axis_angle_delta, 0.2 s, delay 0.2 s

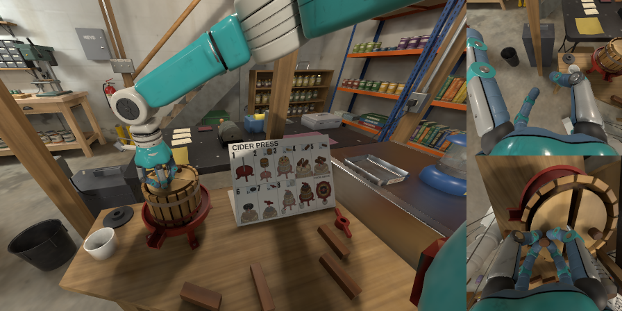R 540 -93 947, 4 -2 -100, -1 -100 2, 13, tips 0 -13 123, 14 0 123, 0 13 123, -12 0 123. L 478 370 1130, 76 -28 -59, 14 -81 57, 27, tips 0 20 123, 96 0 109, 0 -21 123, -96 0 109. Base. Head -36 30. Camera 149 -53 1230, 70 -51 -50, -59 -81 0

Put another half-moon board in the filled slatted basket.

right position: -0.1 0.0 -1.8; rotation: -0.29 -0.95 -0.09 0.1; gripper: 0.0; thumb: 0.0 0.8 -0.4; index: -1.4 -0.1 -0.7; middle: 0.0 -1.4 -0.8; ring: 1.4 -0.1 -0.7
left position: 0.0 0.0 0.0; thumb: 0.0 -0.1 0.0; index: 0.0 0.0 0.0; middle: 0.0 0.0 0.0; ring: 0.0 0.0 0.0
base: 0.0 0.0 0.0
head: 0.1 0.0
